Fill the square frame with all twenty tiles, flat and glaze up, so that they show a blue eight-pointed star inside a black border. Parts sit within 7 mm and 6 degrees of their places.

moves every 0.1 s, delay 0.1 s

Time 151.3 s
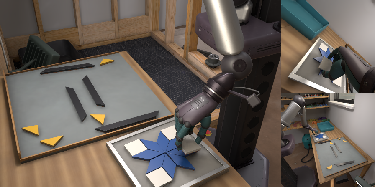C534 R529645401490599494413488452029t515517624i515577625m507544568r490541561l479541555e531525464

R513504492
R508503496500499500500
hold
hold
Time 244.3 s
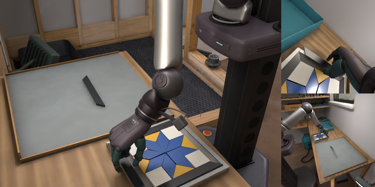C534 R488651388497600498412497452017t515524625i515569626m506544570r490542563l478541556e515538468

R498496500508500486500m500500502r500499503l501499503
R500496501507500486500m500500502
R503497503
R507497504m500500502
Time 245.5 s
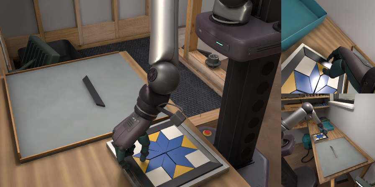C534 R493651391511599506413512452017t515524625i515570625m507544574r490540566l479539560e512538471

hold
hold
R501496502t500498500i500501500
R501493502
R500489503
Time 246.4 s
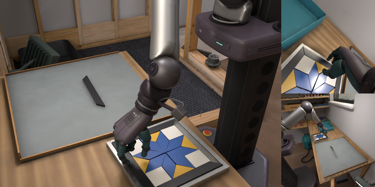C534 R493647393511599506413512452019t515523625i515571625m507544574r490540566l479539560e513535473

R479490550499501502500
R475494559499501502500
R474497564499501502500
R473498566499501502500
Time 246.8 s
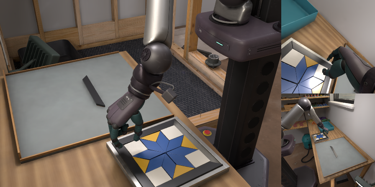C534 R485644408509600505412510453019t515523625i515571625m507544574r490540566l479539560e511526485

R473499567499502502500
R472499567499502502500
R473499567499502502500e498487540
R473500568499501502500
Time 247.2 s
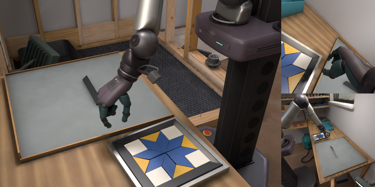C534 R477643426507600503411507454019t515523625i515571625m507544574r490540566l479539560e511522494

R473500568499501502500
R473500568499501502500
R472499567499502502500
R473500566499502502500e496499549
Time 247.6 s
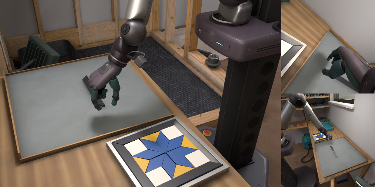C534 R468643446504600502411505455019t515523625i515571625m507544574r490540566l479539560e510518507

R473501565499502502500
R475502561499501502500
R477504557499501502500
R481505549
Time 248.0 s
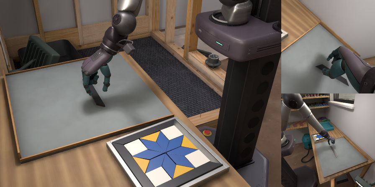C534 R458644468502600501410502457019t515523625i515571625m507544574r490540566l479539560e509519525

R484507541499501502500
R488507531
R491507523
R494506514
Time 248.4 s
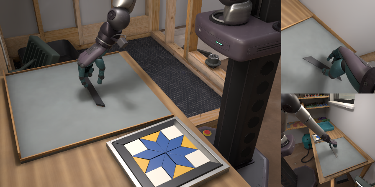C534 R453646481500600500409500458019t515523625i515571625m507544574r490540566l479539560e508522535

R497505508
hold
hold
hold
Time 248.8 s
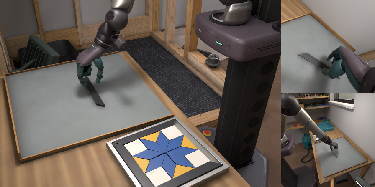C534 R452648483500600500409500458019t515523625i515571625m507544574r490540566l479539560e507524537

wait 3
R501500499
hold
hold
R501499500
hold
hold
R501502500
R501506500
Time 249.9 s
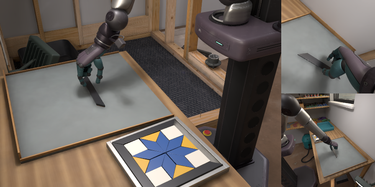C534 R452648483500600500409500458019t515523625i515571625m507544574r490540566l479539560e507524537

R501511500
R501514500e491517510
R501515500
R501514501
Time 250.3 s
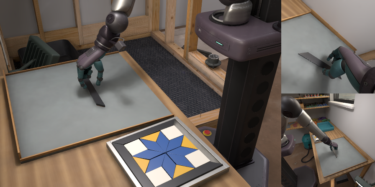C534 R452651483500600500409500458019t515523625i515571625m507544574r490540566l479539560e505527538

R501511501
R501508500
hold
hold
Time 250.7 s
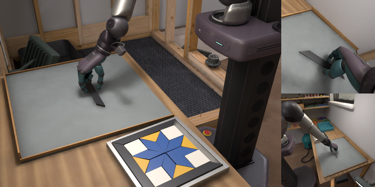C534 R452655483500600500409500458019t515523625i515571625m507544574r490540566l479539560e503531541

hold
hold
Rt500506500i500495500
Ri500490500
hold
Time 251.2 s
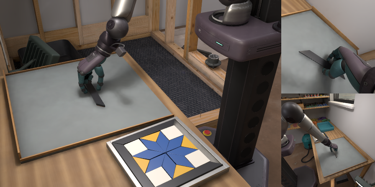C534 R452655483500600500409500458016t515525625i515569625m507544574r490540566l479539560e503532541

Rt499505500i500495500
Rt500503499i500498499
Rt500508498i501495498m500500498r500500498l500500498
Ri501494498m500500497r500500497
R501496500i501493498l501500497
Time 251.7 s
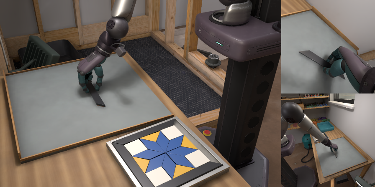C534 R452655483500600500409500458011t515528625i515564625m507544574r490540566l479539559e503532541

R501491500m500500497r500500497
R502484499m500500497r500500497l500500498
R504477498m500500497l500500498
R512473491m500500497r499500497l500500498
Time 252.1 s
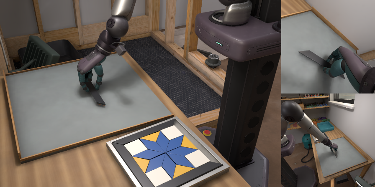C534 R452653483500600500409500458010t515528624i515564625m507544570r491540562l479540556e504530540

R522473484
R535478474500499500500m500500497r500501498l500501498
R547484465e509485485
R555491458500498500500
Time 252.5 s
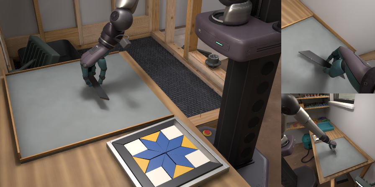C534 R459645478500600500409500458010t515528624i515564625m507544567r490541559l479540554e510520534

R560496455500498500500
R561498454500498500500
R562499453500498500500t501507499r499501499e494502468
R562499453500498500500e493504464
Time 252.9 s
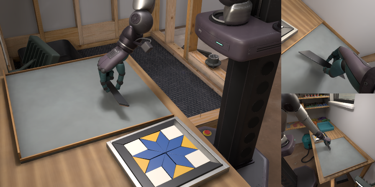C534 R477644464500600500410500456010t515528624i515564625m507544566r490541559l479541553e509520527

R563499453500498500500e492506460
R563499454500498500500e493507455
R563499454500498500500e495509451
R563499454500498499500e497511447
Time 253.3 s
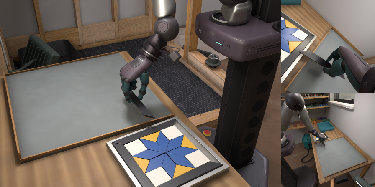C534 R494644451500600500411500454010t515529625i515564625m507544566r490542558l478541553e507521518

R562499454500498499500e501512444
R562500454e503514442
R561500455500498500500e506516441
R557501458500498500500
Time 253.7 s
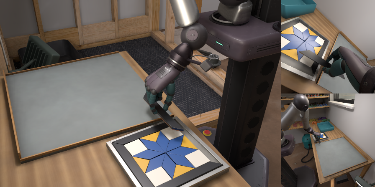C534 R513644436500600500412500453010t515529625i515564625m507544566r490542558l478541553e507524501

R553502461
R546503467500498500500
R538504472
R529505480
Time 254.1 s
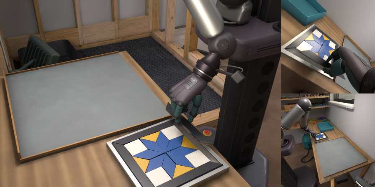C534 R531645422500600500413500451010t515529625i515564625m507544566r490542558l478541553e511530481

R521505486
R514504492
R508502495
R504501498
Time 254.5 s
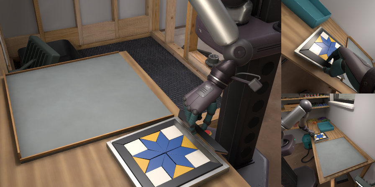C534 R538646418500600500413500450010t515529625i515564625m507544566r490542558l478541553e513533475

hold
hold
hold
hold
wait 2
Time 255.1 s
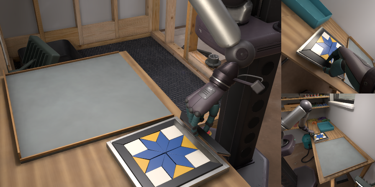C534 R538647417500600500413500450010t515529625i515564625m507544566r490542558l478541553e513533474

R500499502
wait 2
R500500502
R500502501
R500505501e496507499
R500507501
R500509501
